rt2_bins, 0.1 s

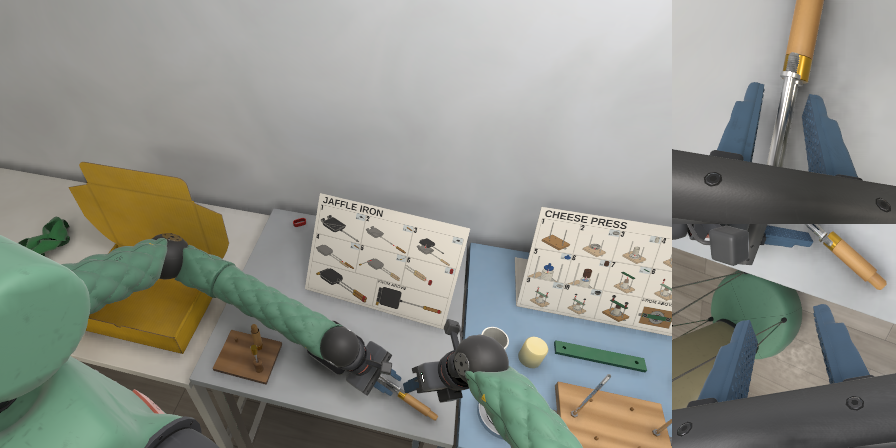R 494 -361 221, 2 42 -91, 64 -70 -31, 44. L 557 -288 37, 24 -57 -78, -91 15 -39, 32. Base. Camera 45 -408 1136, 61 33 -72, 46 -89 -1

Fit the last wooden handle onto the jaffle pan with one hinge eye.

0 128 128 128 128 128 128 154 127 129 130 128 128 128 181 128 128 128
